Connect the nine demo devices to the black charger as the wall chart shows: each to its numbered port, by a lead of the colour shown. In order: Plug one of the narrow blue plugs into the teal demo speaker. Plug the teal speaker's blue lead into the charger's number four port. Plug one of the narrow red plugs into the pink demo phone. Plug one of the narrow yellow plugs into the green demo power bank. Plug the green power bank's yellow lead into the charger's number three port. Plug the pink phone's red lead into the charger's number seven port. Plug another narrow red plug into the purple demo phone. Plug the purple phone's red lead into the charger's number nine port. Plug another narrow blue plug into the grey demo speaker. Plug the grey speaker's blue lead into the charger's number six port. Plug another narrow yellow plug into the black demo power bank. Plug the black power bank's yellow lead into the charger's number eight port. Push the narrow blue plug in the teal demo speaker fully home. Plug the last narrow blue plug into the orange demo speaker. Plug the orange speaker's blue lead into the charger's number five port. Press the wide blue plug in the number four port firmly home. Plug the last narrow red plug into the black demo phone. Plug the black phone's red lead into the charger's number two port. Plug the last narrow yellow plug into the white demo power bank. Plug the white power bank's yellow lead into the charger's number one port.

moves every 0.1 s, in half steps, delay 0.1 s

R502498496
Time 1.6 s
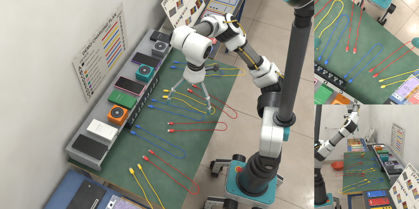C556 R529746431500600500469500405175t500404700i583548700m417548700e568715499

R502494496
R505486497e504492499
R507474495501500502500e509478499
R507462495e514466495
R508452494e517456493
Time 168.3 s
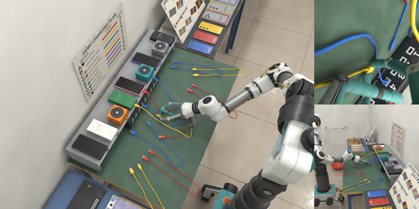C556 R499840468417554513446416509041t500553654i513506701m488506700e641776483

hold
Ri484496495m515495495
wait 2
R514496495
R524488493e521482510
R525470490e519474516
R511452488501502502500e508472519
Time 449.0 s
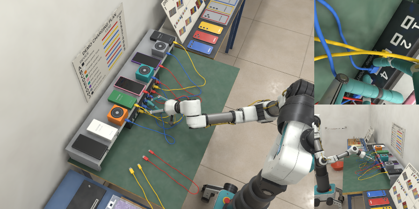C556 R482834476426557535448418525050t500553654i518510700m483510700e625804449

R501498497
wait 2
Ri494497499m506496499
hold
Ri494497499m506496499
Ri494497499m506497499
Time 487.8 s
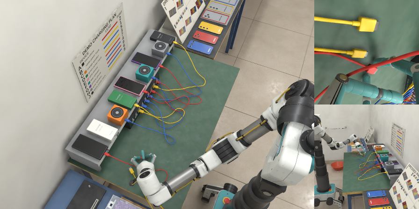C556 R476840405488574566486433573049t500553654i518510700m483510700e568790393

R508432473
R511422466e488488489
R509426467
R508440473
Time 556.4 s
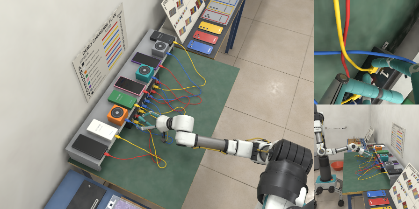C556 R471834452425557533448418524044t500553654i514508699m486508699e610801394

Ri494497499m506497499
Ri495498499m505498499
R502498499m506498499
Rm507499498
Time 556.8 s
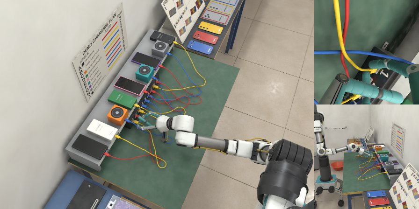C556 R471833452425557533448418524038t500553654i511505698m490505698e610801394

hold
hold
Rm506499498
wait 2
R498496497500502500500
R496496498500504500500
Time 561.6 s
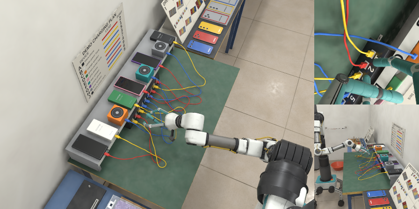C556 R485819448427558535448419525050t500553654i517510699m482510699e623797396

R564412483494500487500
R559414484494500487500
R549424486495500489500
R538442488496500491500
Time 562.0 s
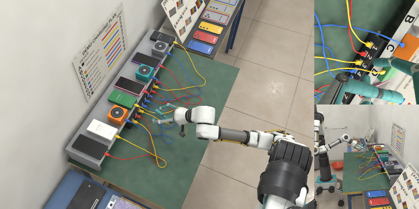C556 R496805445430564533443423528050t500553654i517510699m482510699e630789403

R523464491
R511482495499500496500
hold
hold
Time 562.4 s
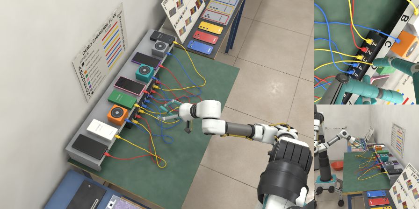C556 R500800444433567532440425529050t500553654i517510699m482510699e631787406

hold
R512492511t500438543i497499500m503499500
R524486527499500498500t500436542i502501500m498501500
R538478544t500438529i508504500m493504500
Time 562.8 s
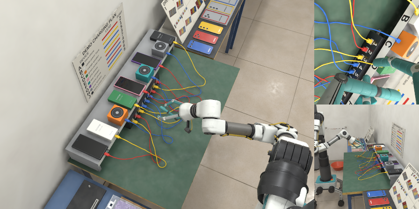C556 R501799446433567532440426529024t500518685i516509699m484509699e632785407

R544474557498500497500t500464507i513507500m487507500
R549472561t500474503i513508500m487508500
R550470563499500496500
R550472563499500496500
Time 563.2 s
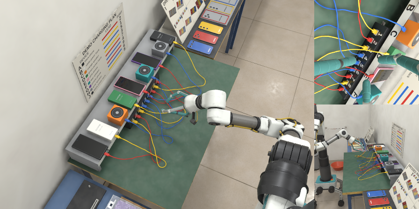C556 R509795455434568531439427530057t500465699i530517700m470517700e639779410

R548472559499500496500
R538476549498500497500
R530480537
R519488521
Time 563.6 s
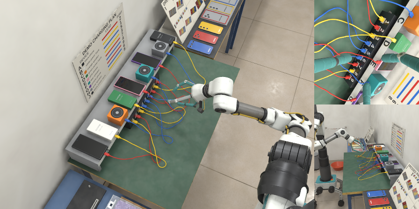C556 R516792465436570530437429531062t500462699i532519699m468519699e643774413

hold
hold
hold
hold
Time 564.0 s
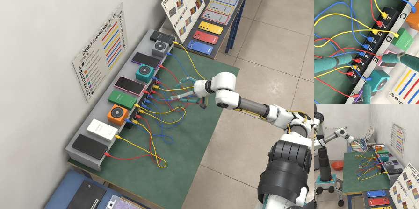C556 R518791468436570530437429531062t500462699i532519699m468519699e643773413

hold
hold
hold
hold
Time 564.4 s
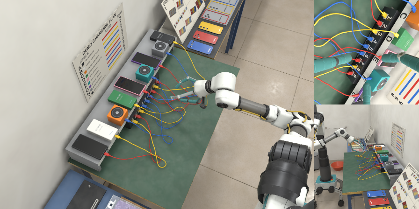C556 R518791468436570530437429531062t500462699i532519699m468519699e643773413

hold
hold
hold
hold
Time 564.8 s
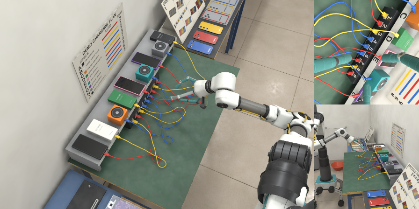C556 R518791468436570530437429531062t500462699i532519699m468519699e643773413

done
